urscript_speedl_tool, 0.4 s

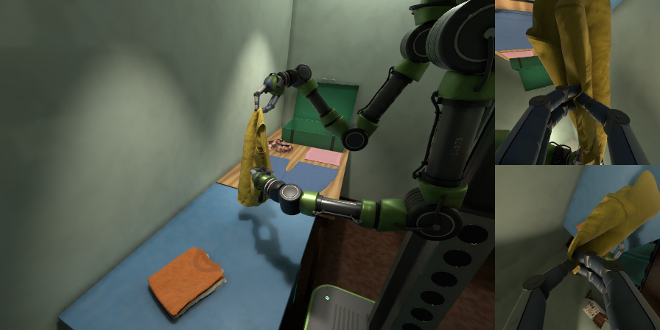R 51 211 888, -51 71 -49, 75 64 14, 0, tips 0 -8 146, 12 1 146, -12 4 148. L 64 435 797, -6 18 98, -96 -28 0, 0, tips 0 6 146, 12 -5 147, -12 -4 147. Base. Camera 742, 1 46 89, 100 -2 0

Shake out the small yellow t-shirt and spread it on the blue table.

speedl(in_tool([0.020, 0.023, -0.017, -0.05, 0.06, 0.02]), a=5) # right
rq_move(255) # right
set_thumb([0.000, 0.000, 0.000]) # right
set_index([0.000, 0.000, 0.000]) # right
set_middle([0.000, 0.000, 0.000]) # right
speedl(in_tool([-0.041, 0.050, -0.046, 0.22, 0.26, 0.39]), a=5) # left
rq_move(255) # left
set_thumb([0.000, 0.000, 0.000]) # left
set_index([0.000, 0.000, 0.000]) # left
set_middle([0.000, 0.000, 0.000]) # left
set_base([0.000, 0.000, 0.000])
